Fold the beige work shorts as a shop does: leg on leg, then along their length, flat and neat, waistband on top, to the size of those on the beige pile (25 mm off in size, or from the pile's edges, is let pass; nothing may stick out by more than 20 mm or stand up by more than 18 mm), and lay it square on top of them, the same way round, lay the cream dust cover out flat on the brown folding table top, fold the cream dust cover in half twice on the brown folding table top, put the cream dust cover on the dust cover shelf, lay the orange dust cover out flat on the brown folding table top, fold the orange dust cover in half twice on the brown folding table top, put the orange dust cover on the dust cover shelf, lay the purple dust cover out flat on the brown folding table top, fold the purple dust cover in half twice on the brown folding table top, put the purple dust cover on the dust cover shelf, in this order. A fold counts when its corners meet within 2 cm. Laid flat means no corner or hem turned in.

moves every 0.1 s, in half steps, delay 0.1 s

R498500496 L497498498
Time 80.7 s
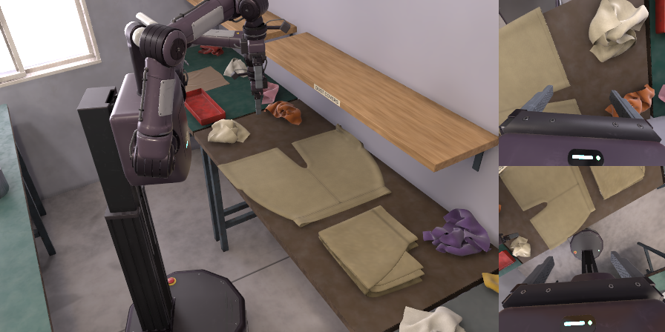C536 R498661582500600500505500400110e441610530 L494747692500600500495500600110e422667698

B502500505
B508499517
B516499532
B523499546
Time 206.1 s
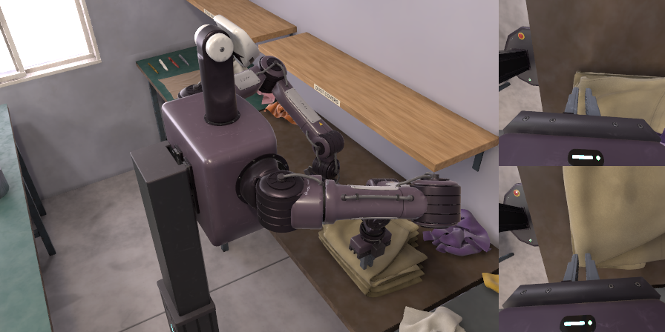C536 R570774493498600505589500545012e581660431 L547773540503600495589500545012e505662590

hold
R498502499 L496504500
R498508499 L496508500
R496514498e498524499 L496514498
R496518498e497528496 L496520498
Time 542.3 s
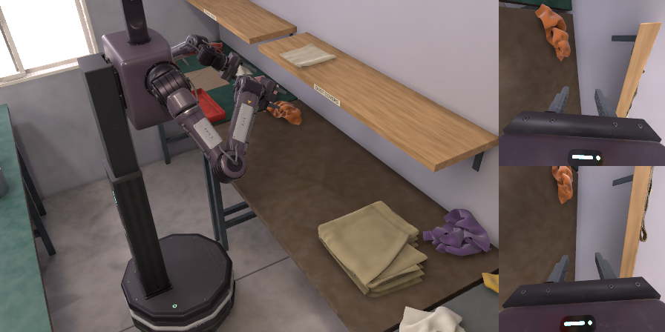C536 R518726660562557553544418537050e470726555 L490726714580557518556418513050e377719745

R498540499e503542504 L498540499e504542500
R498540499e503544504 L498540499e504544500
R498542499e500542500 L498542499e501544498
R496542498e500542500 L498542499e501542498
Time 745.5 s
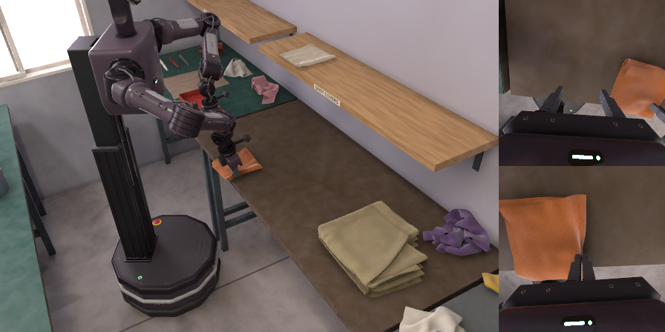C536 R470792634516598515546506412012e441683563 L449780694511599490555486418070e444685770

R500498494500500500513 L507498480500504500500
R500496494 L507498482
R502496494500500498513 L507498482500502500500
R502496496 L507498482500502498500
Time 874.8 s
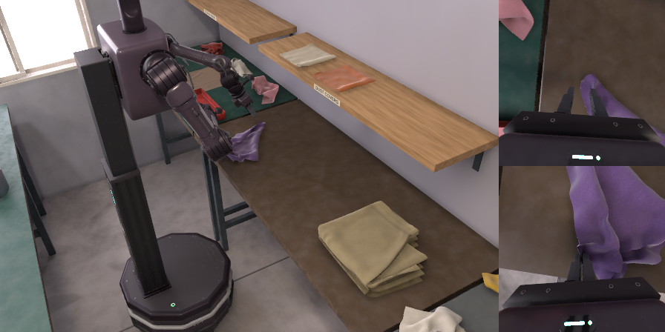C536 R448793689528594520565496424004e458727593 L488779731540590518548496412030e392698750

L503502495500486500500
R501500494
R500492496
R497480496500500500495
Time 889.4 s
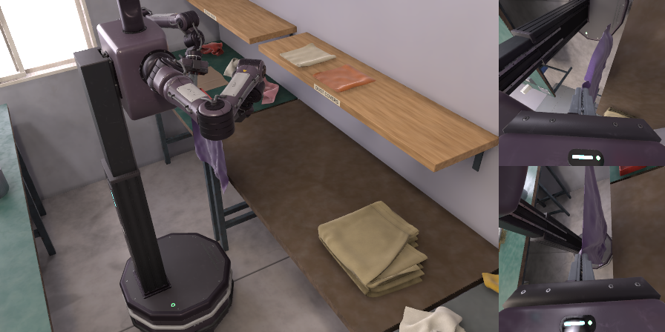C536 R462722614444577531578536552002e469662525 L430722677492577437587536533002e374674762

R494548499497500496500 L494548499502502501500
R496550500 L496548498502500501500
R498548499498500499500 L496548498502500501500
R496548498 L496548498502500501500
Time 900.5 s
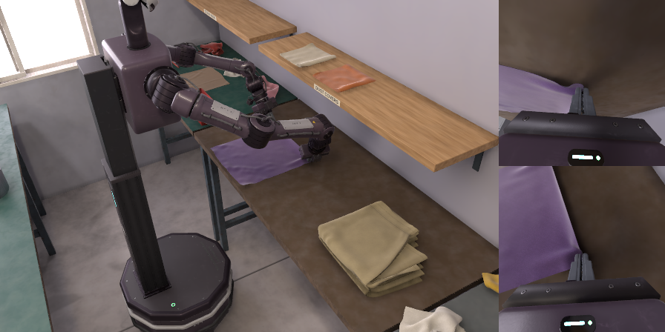C536 R545792655488582555598499522002e494706580 L512792720537583458576499566002e416706742

R500500496498500499514 L495500504501500498514
R500500496498500499507 L495500504500500500507
hold
L496500503
hold
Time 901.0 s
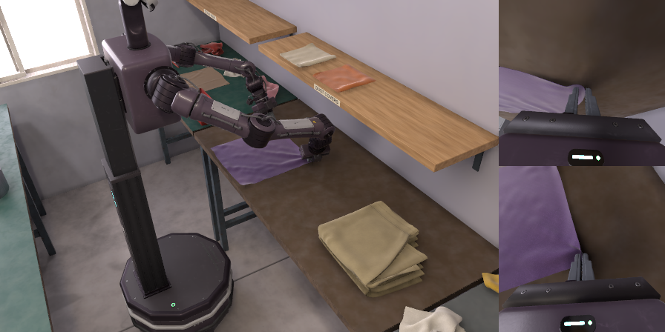C536 R546792655488583555598499522003e494706580 L512793721537583458575499566008e416706742

hold
R498498499500500500508 L498498499501500498508
R502498501 L501498503
R504498502501500498515 L504496505500500500515
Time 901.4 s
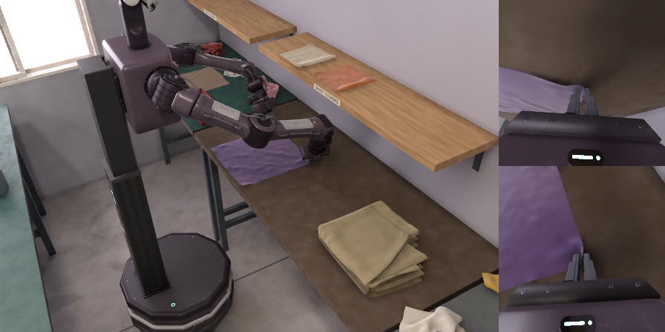C536 R546793655488583555598499522007e494706581 L512793721538583458575499566008e416706742

R505498503 L506496505
R506496501500500500523 L504496505500500500521
R504496502 L504496506
R505496503500500500507 L504496506500500500507
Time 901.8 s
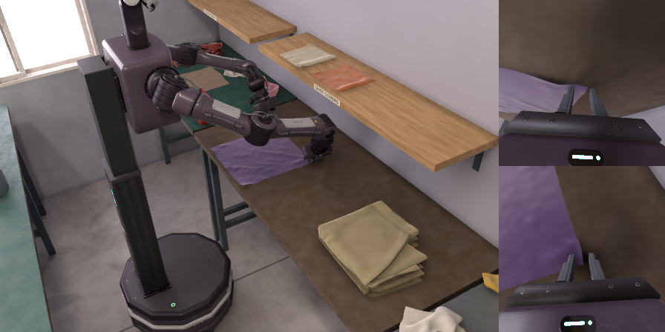C536 R548793655489583555598499522030e495705584 L514792723538583458576499566031e419705741

R506498501 L503498504
R504496502 L503498504
R504496502 L504496506
R503498499503498499500 L504496506499502497500
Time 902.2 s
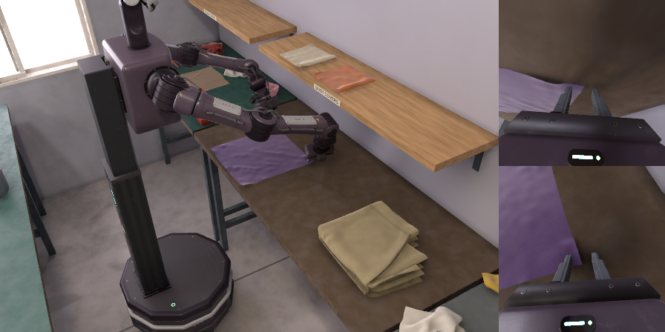C536 R550792656489583555598499522037e496704588 L515792724538583458575499566038e421705740

R503496499506496501500 L502496505498504495500
R502492496511494501500 L499492506494506490500
R498486495514490498500 L496486507490510488500
R495478493516486499500 L493482505489514487500
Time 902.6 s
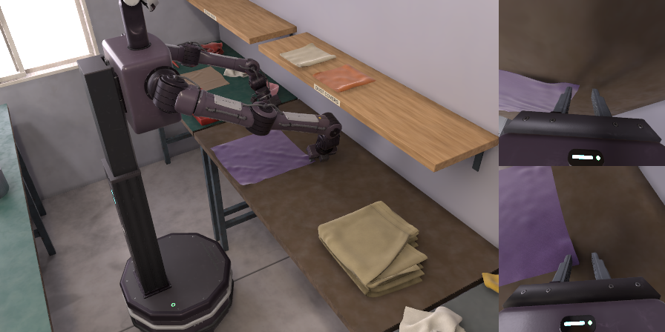C536 R552792655486579560597498526037e496702596 L516791726540579454578497563038e421704739

R491470495518486500500 L492474498489514486500
R487470495516486499500 L487474495491514486500
R479474493514484498500 L483476494491516486500
R479478496512486499500 L483478494494514490500
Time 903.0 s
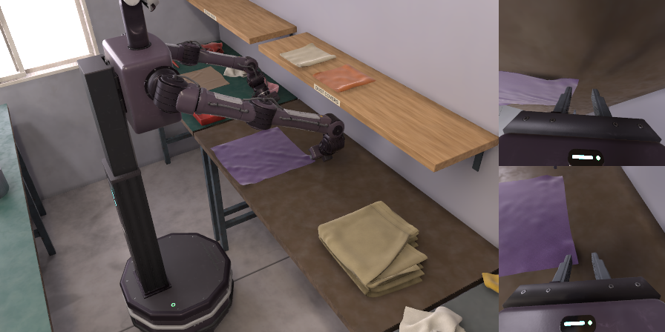C536 R551787655479571567593493536037e497700596 L515786726542571443584493554038e420703741

R483486498507492499500 L487486495496508494500
R487490500504496497500 L491492495497504496500
R489494499503498499500
L495498497500502500500
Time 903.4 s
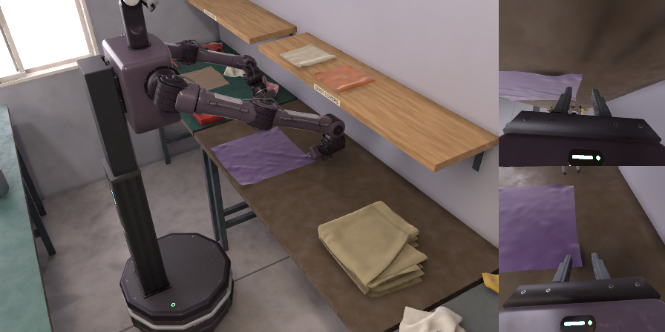C536 R550785655476568569591490541037e497700595 L513784726542568439587491549038e419703742

L496498498
hold
hold
hold
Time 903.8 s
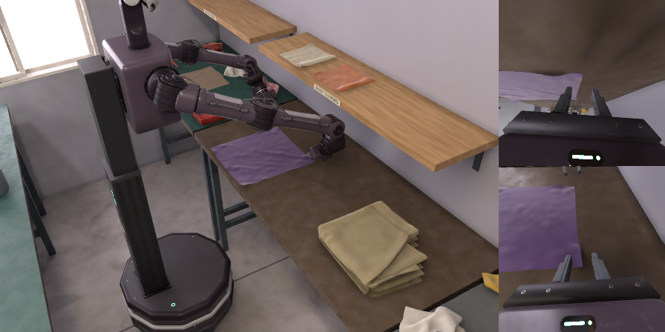C536 R550785654475568569591491541037e497700595 L513784725541568439587491548038e420703741

hold
R489494499 L493496496
hold
R490496497
hold
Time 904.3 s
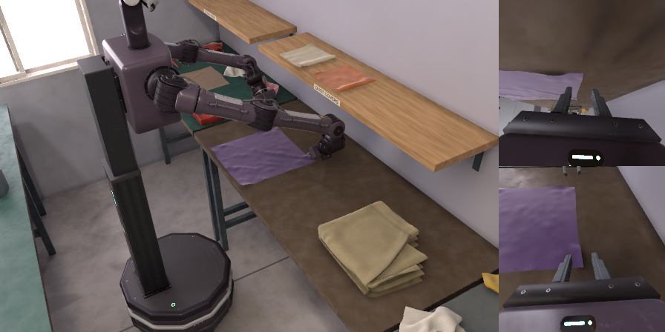C536 R549784654475568570591491541037e497700594 L513784725541568439587491548038e419703742

hold
hold
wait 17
R489502499496498503500 L495502493500502504500
R487504503492496507500 L497506487500504509500
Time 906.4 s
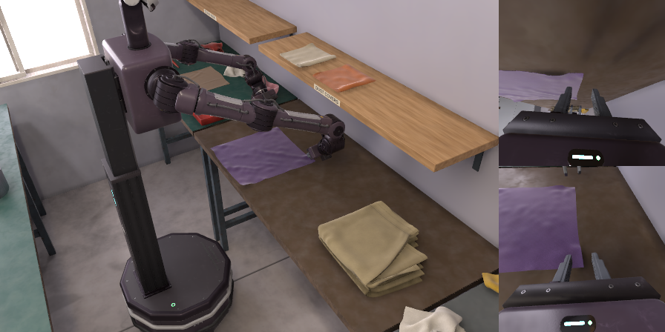C536 R549785654475568569591491542037e497700595 L513784725541568439587491548038e421703741

R488506505489494508500 L500512482500506513500e566486446
R487512504488492510500 L501516480499508515500e577488420
R487516504489494508500 L503514481500506513500
R487518504494496504500 L502512483501504507500
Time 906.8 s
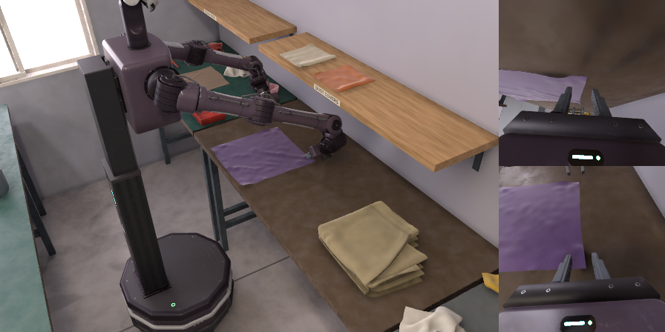C536 R548787656468571563589500546037e496700602 L513787722531571436590500544038e431701732

R485520503497498501500 L496518487501502503500
R485520503499500502506e491520504 L492520489500500500505
R489514503500500500500e495514497 L493516492500500500500
R491508500 L494508495e497508496
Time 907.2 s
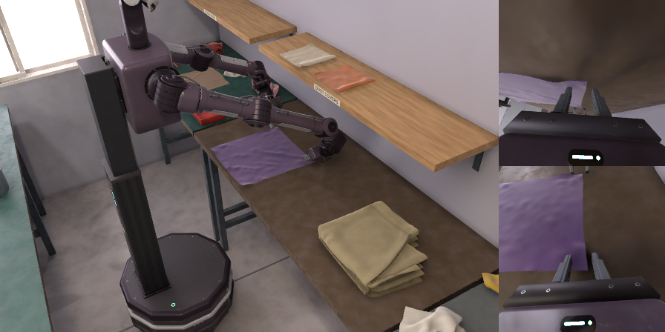C536 R546792657464572560588504548037e494704605 L515792720527572436591503542038e435703724

R491504500501500498503 L493502496
hold
L495502497500500500497
R494504499498502499492 L495502497500500500492
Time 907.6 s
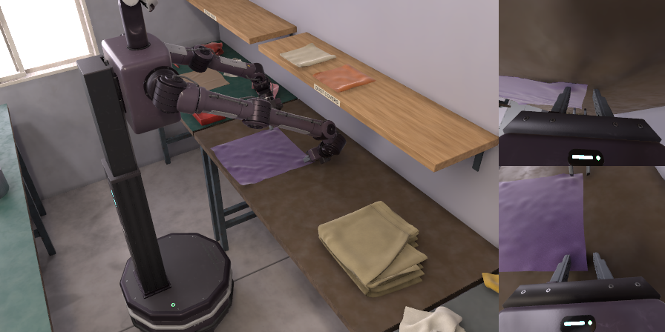C536 R546793657465571560588503548040e494704604 L515793719527572436591503542043e435703724

hold
Re500502496 Le497500505
hold
hold
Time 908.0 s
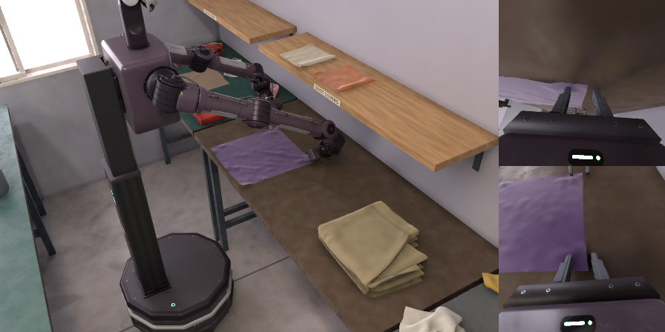C536 R546793657465572560588503548035e494703604 L515793719527571436591503542036e435703724

hold
R494504499498500499495 L495502497502498501495
R492504498 L493502496
R489504499500500500490 L491502495500500500493
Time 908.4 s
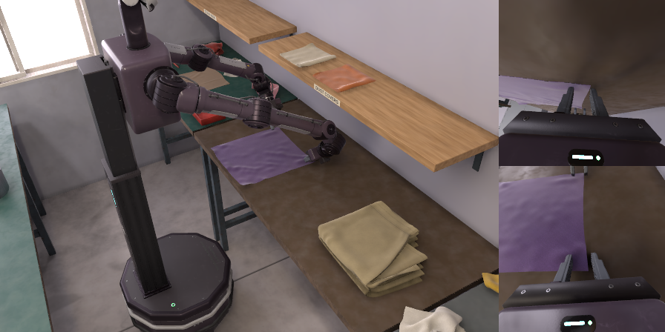C536 R546793657465572560588503548035e495703603 L514793719527572436591503542030e434702726

R488504498 L489502495
R487504495498500499488 L489502495500500500495
R488506496 L488502494
R490506497499500497494 L488502496502500501495
